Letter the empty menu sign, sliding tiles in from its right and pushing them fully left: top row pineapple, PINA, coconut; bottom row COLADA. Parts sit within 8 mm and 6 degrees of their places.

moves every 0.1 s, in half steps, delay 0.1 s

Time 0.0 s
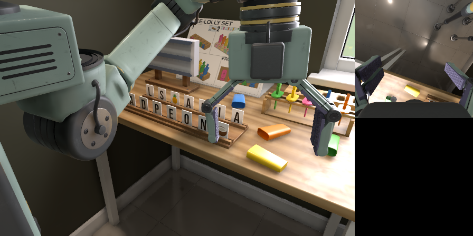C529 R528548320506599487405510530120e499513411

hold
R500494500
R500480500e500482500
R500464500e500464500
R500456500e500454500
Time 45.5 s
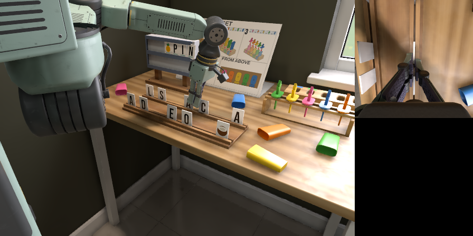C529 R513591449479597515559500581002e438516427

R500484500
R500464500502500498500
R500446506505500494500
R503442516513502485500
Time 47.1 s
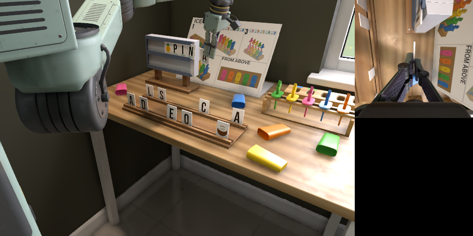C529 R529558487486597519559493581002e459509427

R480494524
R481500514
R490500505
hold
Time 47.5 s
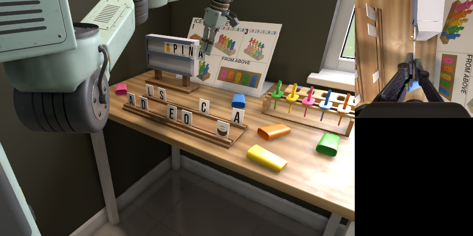C529 R526557491479597515557500582002e469510426

hold
hold
R498502502
R494502504
R493502507
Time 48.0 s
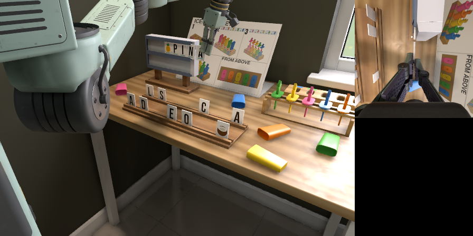C529 R526557491479597515557500582002e469510426

R491500507
R491500507
R491500507
R491500507
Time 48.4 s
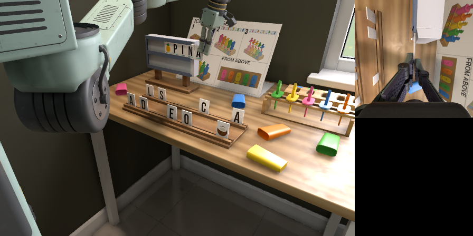C529 R524557492479597515557500582002e468510426

R491500507
R491500507
R491500507
R491500507
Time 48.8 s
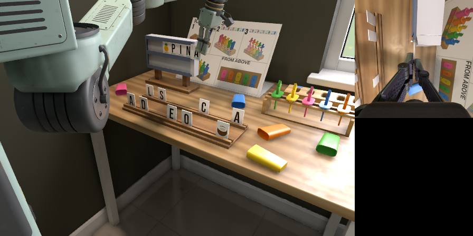C529 R522557494479597515557500582002e467510426

R491500507
R491500507
R491500507
R489500509
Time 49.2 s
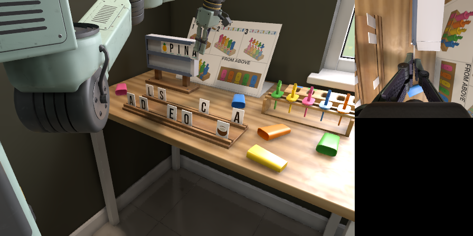C529 R520557495479597515557500582002e466511427

R489502509
R491502507
R491502507
R491500507
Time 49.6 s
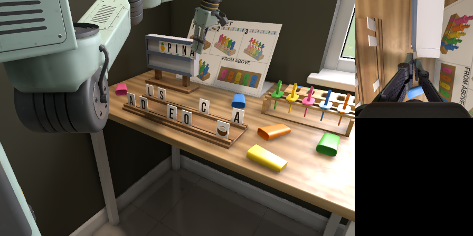C529 R518557497479597515557500582002e465511427

R491500507
R494502504
hold
hold
R498502502500500500511
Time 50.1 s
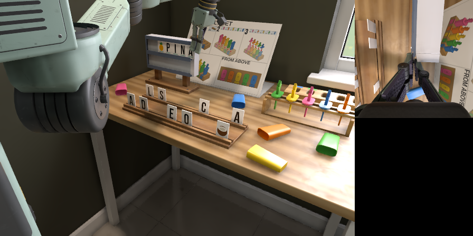C529 R517557498479597515558500582002e465511427

hold
hold
R498500502
hold
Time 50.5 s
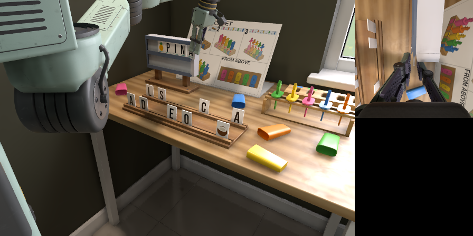C529 R517557498479597515558500582016e465511427

hold
R506500496
R519500486
R534502471503498494500
R543506456510498481500
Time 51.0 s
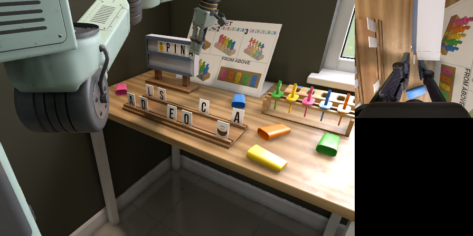C529 R518557497479597515557500582017e465511427

R538510449519498468500
R528512446524498456500
R519514444528498448500e357510488
R518516428528498448500e364520481
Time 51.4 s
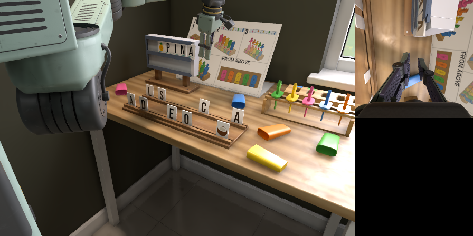C529 R526559486499596527554478581017e448508426

R522520406528500448500
R523520390521504458500
R522522380514506471500
R520520382507506487500
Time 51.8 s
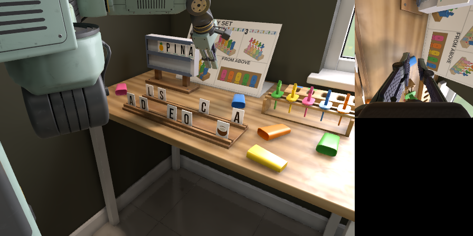C529 R530563468530584545540446574017e423512422

R520522380504506498500
R518522380500506506500
R516524380495506514500e546504520
R512524383488504525500e571508528
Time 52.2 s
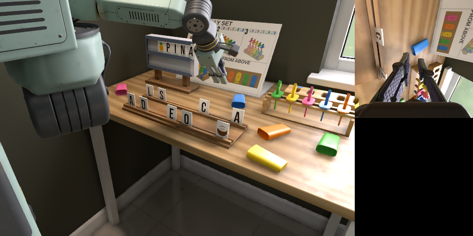C529 R534568442536581547541441570017e422510421

R510528381481502534500e598492526
R507528391474500546500e623502528
R503528395467498559500e641510524
R501528410465496559500e636512513
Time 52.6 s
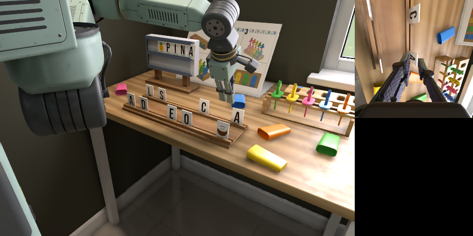C529 R536573418516592537554460575017e441511426

R500524426468496553500e614496499
R500526452479496536500e580494493
R500530478491498517500
R499524492
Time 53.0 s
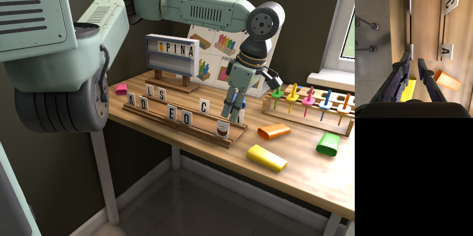C529 R536579403481597517559497581017e464511427

R500508500498500500500
hold
hold
R500510502
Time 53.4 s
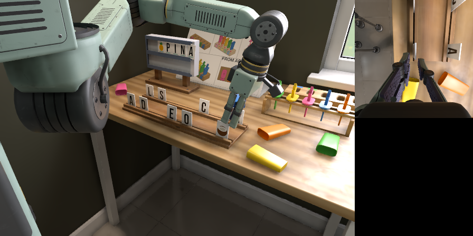C529 R536582402479597515559500581017e466512427

R500522504
R498532502
R498536500
R498530498
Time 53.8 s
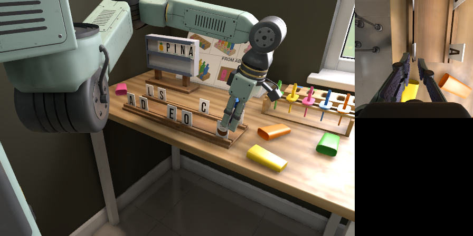C529 R536586402479597515559500581017e466514428

R498522496
hold
R500504498
hold
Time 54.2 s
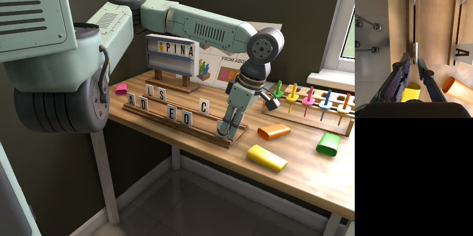C529 R535591402479597515559500581017e466516428

hold
R500500500500500500483
hold
hold
hold
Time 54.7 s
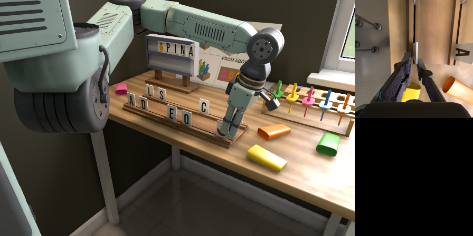C529 R535591402479597515559500581009e466516428

hold
hold
hold
hold
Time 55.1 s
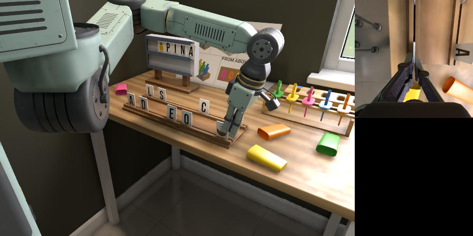C529 R535591402479597515559500581002e466516428

R500490500
R500474500
R500454506502500496500
R499440514507500489500
R499440534516500475500
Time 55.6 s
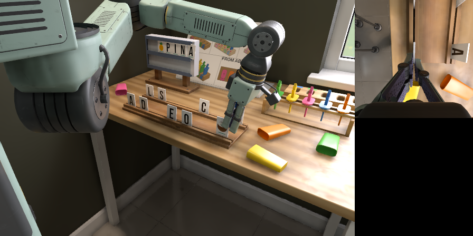C529 R535586402480597516559499581002e465514428

R503452560528498454500
R503460584535500441500
R502462598537504441500
R500464602534510453500
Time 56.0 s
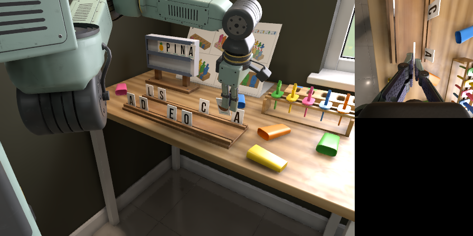C529 R536575414509594533553467578002e446508426

R497468613529516467500
R496470619523522484500
R494476619516524501500
R494478621511522511500
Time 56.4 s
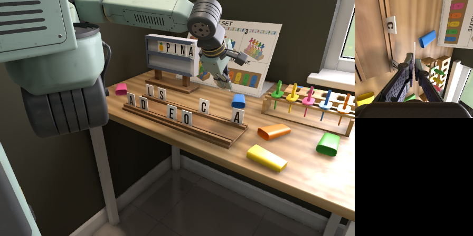C529 R535568437535580548550441563002e425513423

R494478619504516520500e508500503
R491478615490506529500
R489480613479496536500
R490480603471486539500
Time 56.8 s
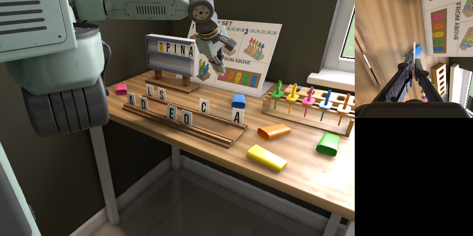C529 R534563462529584545564448556002e426513423

R491482581469476541500
R490482567471472541500
R489484559475472538500
R487486555479474536500
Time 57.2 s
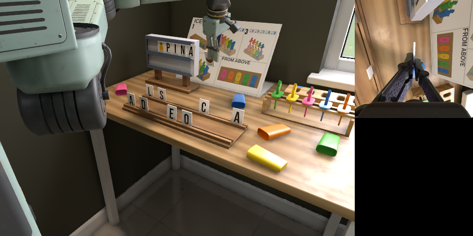C529 R531559480499596527565481573002e450509427

R481490542486482525500
R476496528
R477500516
hold
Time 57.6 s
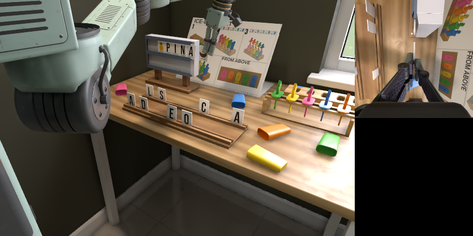C529 R527557490479597514557500582002e470510426

R500502500
hold
R500500500
R498500502
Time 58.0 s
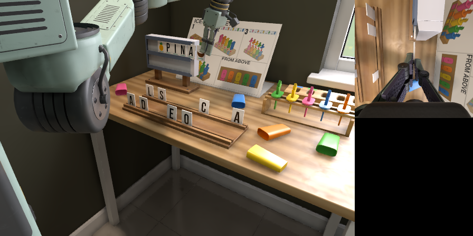C529 R526557491479597515557500582002e469510426

R498500502
R494500504
R493500507
R491500507
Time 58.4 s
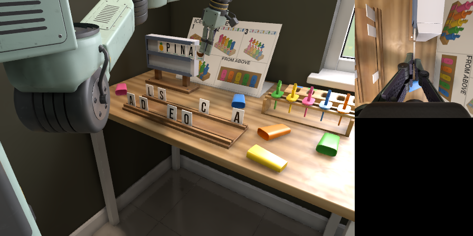C529 R525557491479597515557500582002e468510426

R491500507
R489500507
R491500507
R491500507
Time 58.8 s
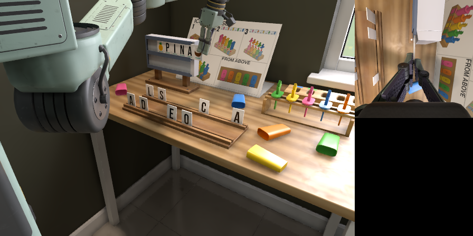C529 R523557493479597515557500582002e467510426

R491500507
R491500507
R491500507
R491500507
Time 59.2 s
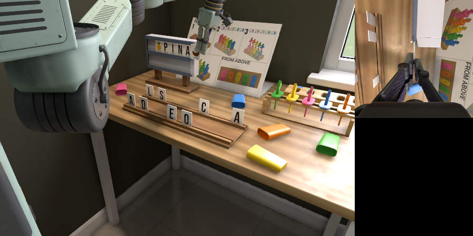C529 R521557494479597515557500582002e466511427

R491500507
R491500507
R491500507
R491500509
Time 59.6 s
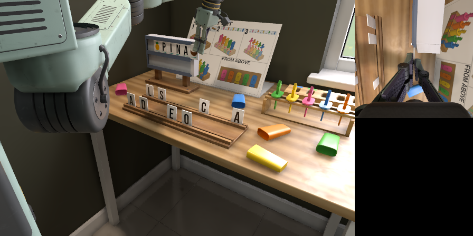C529 R520557495479597515557500582002e466511427

R489500507
R491500507
R491500507
R493500507500500502500
